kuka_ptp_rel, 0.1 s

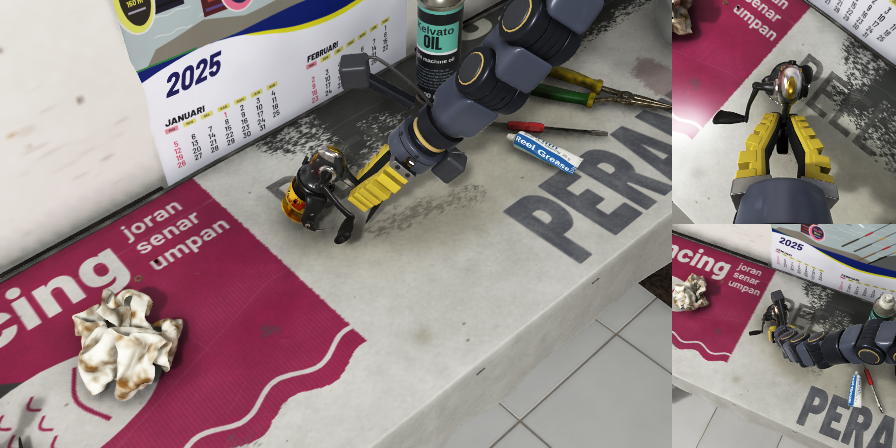R joints -42 25 14 15 108 -12 111, 572 123 58, 52 -36 -77, -62 -78 -6, 3. Camera 785 619 564, -23 -66 -72, -92 39 -6

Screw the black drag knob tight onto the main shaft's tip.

PTP_REL {A1 0.94, A2 -0.09, A3 -0.39, A4 0.02, A5 2.48, A6 0.19, A7 -2.70}
GRIP(0.0)
